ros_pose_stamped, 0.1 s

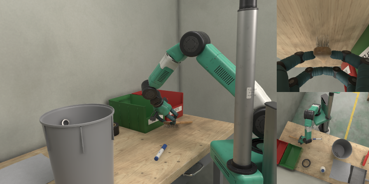R 455 290 71, 42 -45 -79, 74 68 0, 25, tips 18 -20 131, 18 21 131, -18 6 131, -18 -6 130. Camera -724 483 488, 98 -3 -21, -4 -100 -6
pose: {position: {x: 0.4555, y: 0.2896, z: 0.0709}, orientation: {x: 0.379, y: 0.866, z: -0.132, w: 0.297}}
gripper: {position: 0.0248}
thumb: {thumb_x: 0.0184, thumb_y: -0.0201, thumb_z: 0.1314}
index: {index_x: 0.0184, index_y: 0.0207, index_z: 0.1311}
middle: {middle_x: -0.0184, middle_y: 0.0055, middle_z: 0.1307}
ring: {ring_x: -0.0184, ring_y: -0.0059, ring_z: 0.1305}

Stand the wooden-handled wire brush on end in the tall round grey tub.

pose: {position: {x: 0.4650, y: 0.2794, z: 0.1260}, orientation: {x: 0.383, y: 0.863, z: -0.133, w: 0.301}}
gripper: {position: 0.0096}
thumb: {thumb_x: 0.0184, thumb_y: -0.0141, thumb_z: 0.1284}
index: {index_x: 0.0184, index_y: 0.0115, index_z: 0.1277}
middle: {middle_x: -0.0184, middle_y: -0.0025, middle_z: 0.1267}
ring: {ring_x: -0.0184, ring_y: 0.0022, ring_z: 0.1264}
